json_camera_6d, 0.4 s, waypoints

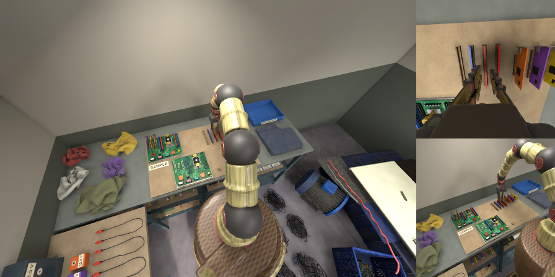R 56 -66 1233, 0 58 81, 95 -25 18, 21. Base. Camera 1045, 0 -59 -81
{"arm": {"position": [0.056, -0.066, 1.233], "rotation": [-0.305, -0.774, 0.555, 0.952, -0.246, 0.180], "gripper": 0.021}, "base": [0.000, 0.000, 0.000]}

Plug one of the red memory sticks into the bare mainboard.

{"arm": {"position": [0.056, -0.050, 1.256], "rotation": [-0.313, -0.771, 0.555, 0.950, -0.252, 0.185], "gripper": 0.021}, "base": [0.000, 0.000, 0.000]}
